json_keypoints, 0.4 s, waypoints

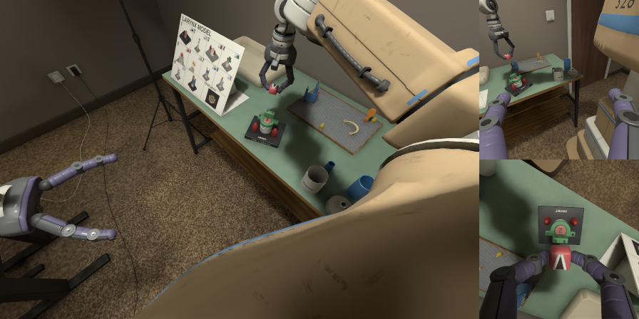R 488 -432 241, 0 1 -100, 80 60 0, 22, tips 0 -18 145, 0 20 146. L 316 90 341, -24 -93 -28, -96 26 -4, 126, tips 0 75 146, 0 -74 147. Base. Camera 77 -37 667, 45 -28 -84, -53 -85 0
{"right": {"points": [488.7, -432.8, 360.9, 471.4, -444.7, 240.9, 505.3, -419.4, 240.9], "thumb": [0.0, -18.5, 145.5], "index": [0.0, 20.4, 146.0]}, "left": {"points": [344.4, 201.9, 374.2, 245.2, 109.3, 338.0, 386.1, 71.2, 344.1], "thumb": [0.0, 74.6, 146.0], "index": [0.0, -74.1, 146.5]}, "base": [0.0, 0.0, 0.000]}

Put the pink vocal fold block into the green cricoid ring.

{"right": {"points": [489.0, -430.1, 276.1, 478.9, -437.2, 156.0, 501.0, -420.8, 156.3], "thumb": [0.0, -6.5, 141.5], "index": [0.0, 1.5, 139.2]}, "left": {"points": [343.7, 202.1, 374.5, 244.6, 109.4, 338.1, 385.5, 71.3, 344.4]}, "base": [-0.1, 0.0, 0.000]}
